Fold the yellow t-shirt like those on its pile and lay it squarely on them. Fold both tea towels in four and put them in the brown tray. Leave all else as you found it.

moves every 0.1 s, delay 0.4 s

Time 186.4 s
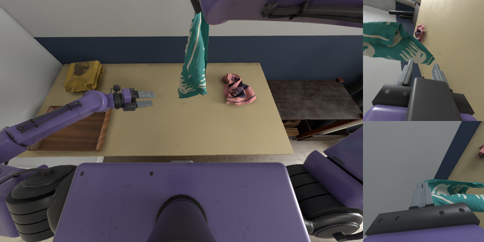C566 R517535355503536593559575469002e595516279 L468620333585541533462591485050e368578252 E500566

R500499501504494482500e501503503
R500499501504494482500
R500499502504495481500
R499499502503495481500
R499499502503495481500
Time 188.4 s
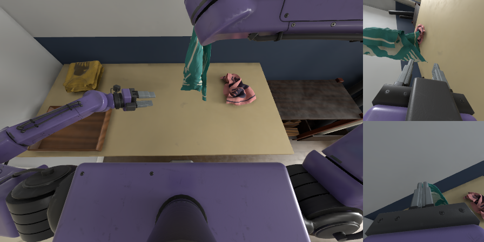C566 R516535357504522597596526490002e595517280 L468620333585541533462591485050e368578252 E500566

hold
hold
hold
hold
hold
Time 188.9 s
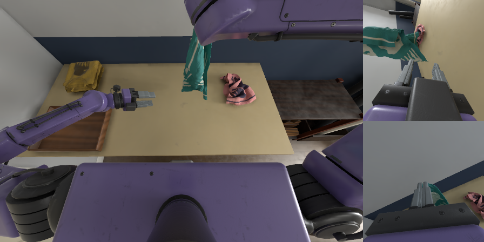C566 R516535357504522597596526490002e595517280 L468620333585541533462591485050e368578252 E500566

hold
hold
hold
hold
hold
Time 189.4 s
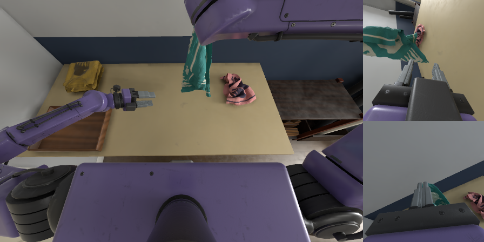C566 R516535357504522597596526490002e595517280 L468620333585541533462591485050e368578252 E500566

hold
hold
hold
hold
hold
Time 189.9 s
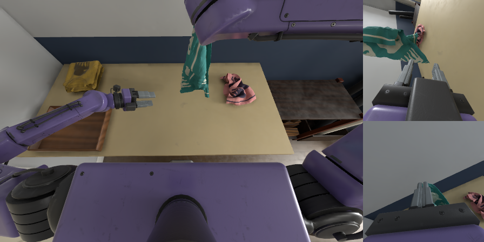C566 R516535357504522597596526490002e595517280 L468620333585541533462591485050e368578252 E500566

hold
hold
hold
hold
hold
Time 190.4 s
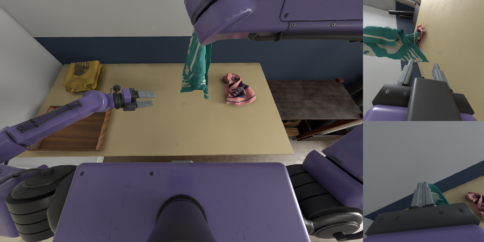C566 R516535357504522597596526490002e595517280 L468620333585541533462591485050e368578252 E500566

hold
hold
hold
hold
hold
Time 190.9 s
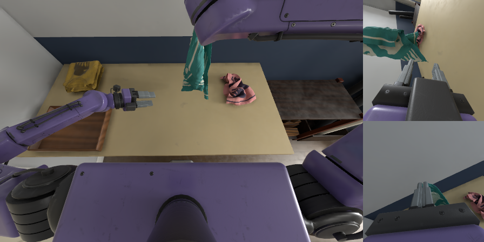C566 R516535357504522597596526490002e595517280 L468620333585541533462591485050e368578252 E500566

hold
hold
L502500501492500499500
L504501503485501499500
L506501504479502498500
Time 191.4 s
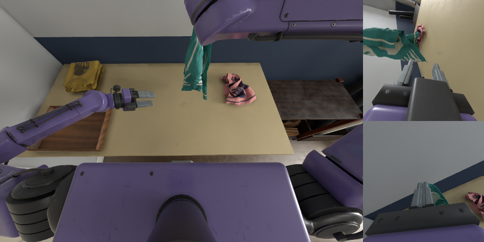C566 R516535357504522597596526490002e595517280 L468620333585541533462591485050e368578252 E500566

L507501504477502498500
L507500504476502498500
L507500503477502498500e509516520
L506499503477502498500e509514520
L506500503477501498500
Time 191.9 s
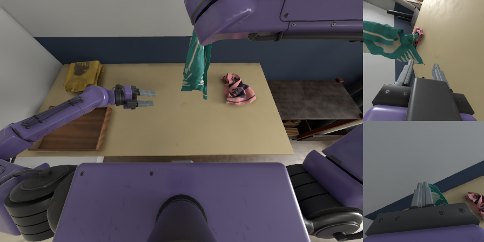C566 R516535357504522597596526490002e595517280 L469620334586545523464587467050e370581257 E500566

L506500504477501498500
L507499504477502498500
L507499504477502498500
L506498504477502498500
L506499504477502498500
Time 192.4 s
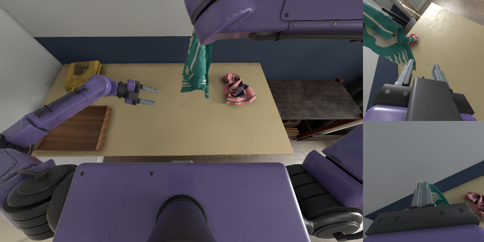C566 R516534357504522597596526490002e595517280 L472620335588547505465572440050e374586265 E500566

L506499503477502498497
L506499503477502498500e514508519
L506498504477501498500e514507518
L506498504477501498500e515508517
L506498504477501498500
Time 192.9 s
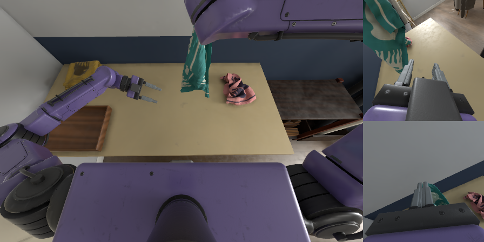C566 R516534357504522597596526490002e595517280 L474619337589543489465551421050e378589273 E500566

L506497505478502498500
L506497505478502498500
L506497505477502498500
L506497505477501498500
L506497505477501497500
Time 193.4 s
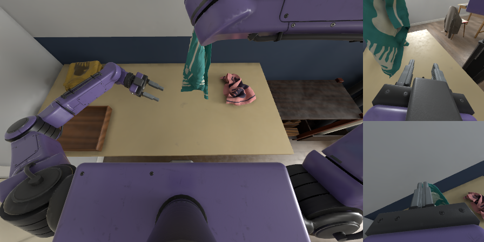C566 R516535357504522597596526490002e595517280 L477619339590534473465522409047e384592281 E500566

L506497505477501497500
L506497505477502498500
L506497506477502498500
L506497506477502498500
L506497506477501498500e516509509
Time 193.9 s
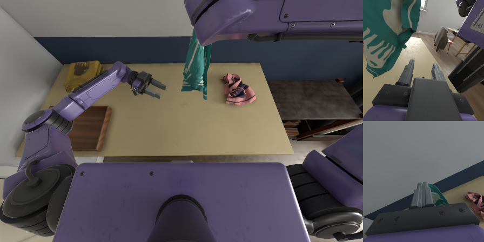C566 R516535357504522597596526490002e595517281 L479618341590517461463488408047e392594289 E500566

L506497506477501498500
L506496506477501498500
L506496507477502497500
L505496507477502497500
L506497507477502497500
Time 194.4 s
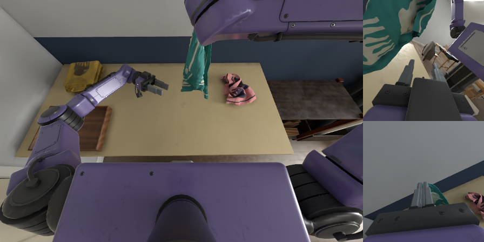C566 R516535357504522597596526490002e595517280 L482616344590500456460459418047e399597294 E500566

L506497507477501498497
L506497507477501498500
L505497508477501498500
L505497508477502498500
L505497508477502498500
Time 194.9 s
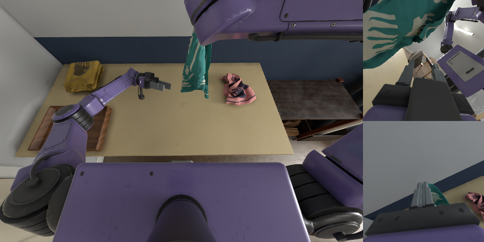C566 R516535357504522597596526490002e595517280 L484615347588481457456435438044e405600297 E500566

L506497509477502498500
L506497509477501497500
L506497509477501497500
L505498508478501498500
L503498506485501499500
